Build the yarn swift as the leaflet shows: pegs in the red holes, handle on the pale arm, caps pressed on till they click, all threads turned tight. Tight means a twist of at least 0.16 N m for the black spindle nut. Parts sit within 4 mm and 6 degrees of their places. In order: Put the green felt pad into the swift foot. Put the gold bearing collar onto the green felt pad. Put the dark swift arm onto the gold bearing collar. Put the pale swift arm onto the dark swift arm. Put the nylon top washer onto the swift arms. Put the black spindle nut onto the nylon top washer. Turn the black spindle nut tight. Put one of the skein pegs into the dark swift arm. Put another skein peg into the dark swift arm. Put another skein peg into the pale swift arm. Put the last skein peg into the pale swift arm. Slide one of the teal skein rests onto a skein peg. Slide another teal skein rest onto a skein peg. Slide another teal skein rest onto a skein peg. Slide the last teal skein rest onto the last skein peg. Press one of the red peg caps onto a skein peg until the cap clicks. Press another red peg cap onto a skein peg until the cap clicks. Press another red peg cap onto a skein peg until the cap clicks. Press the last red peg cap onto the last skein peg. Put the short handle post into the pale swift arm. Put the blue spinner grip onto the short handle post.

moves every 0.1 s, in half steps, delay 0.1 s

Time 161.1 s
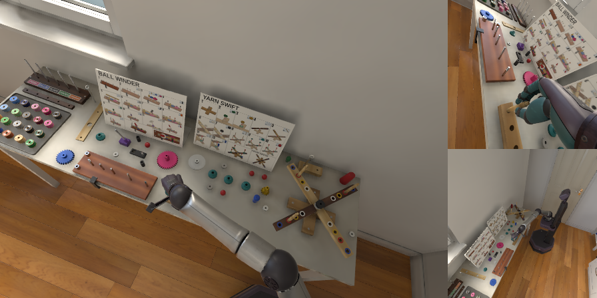C559 R468745333500600500452500588004t515537624i524555625m507557625r490540565l479539559e554677258

Rr500500497
Rr500500497l501501498
Ri499496499l501501498
hold
Rr500501498l500500498
hold
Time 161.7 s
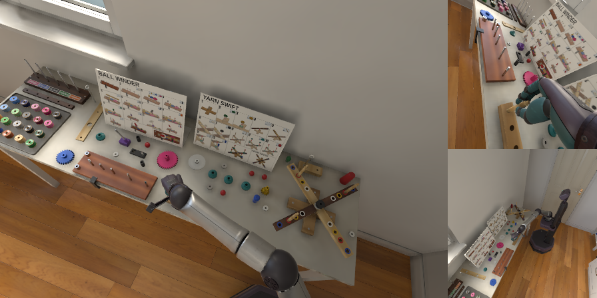C559 R468745333500600500452500588004t515537624i523555626m506556625r490540560l479540554e554677258

R501496498
R501488498
R501476498r499501499l500501499
R501456498
R505438496
R532436489
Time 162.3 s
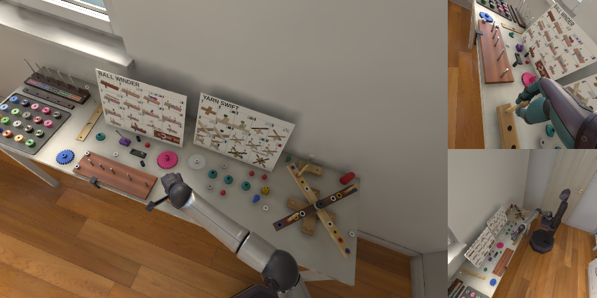C559 R468741333500600500452500588004t515537624i523555626m506556625r490542558l478541553e554676257

R564440482
R599444475500498500500
R621448469
R632450464
R638452463500498500500t499506499
